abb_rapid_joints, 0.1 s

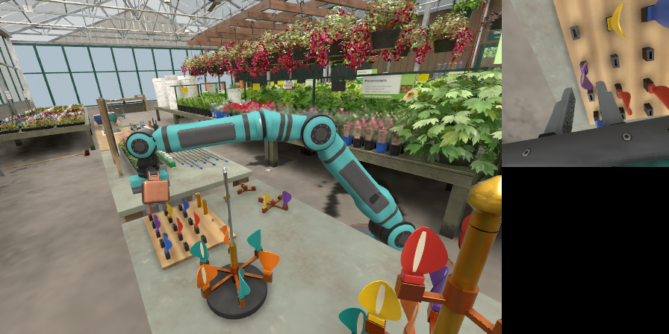R joints 45 34 59 1 83 -114, 728 -660 126, 5 -2 -100, -93 36 -6, 29. Base. Camera 1072 18 509, -75 -56 -35, -58 81 -5
MoveAbsJ [45.0,34.2,59.4,1.5,83.0,-113.9], vmax, fine, tool0;
g_MoveTo 29.4;
Set_base [0.0,0.0,0.0];

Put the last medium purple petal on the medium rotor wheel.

MoveAbsJ [44.9,35.1,58.0,1.4,83.4,-113.6], vmax, fine, tool0;
Set_base [0.0,0.1,0.0];
